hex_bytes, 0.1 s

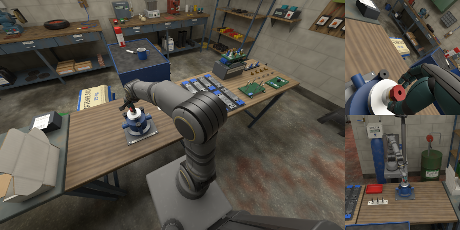R -225 477 431, 1 100 -2, -67 2 74, 38, tips 13 14 104, 20 65 105, 5 65 105. Base. Camera 659, 0 78 63, 100 0 0

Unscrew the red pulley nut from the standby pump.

7FD8048037FB80AA24852800800800800800800800800800800800800
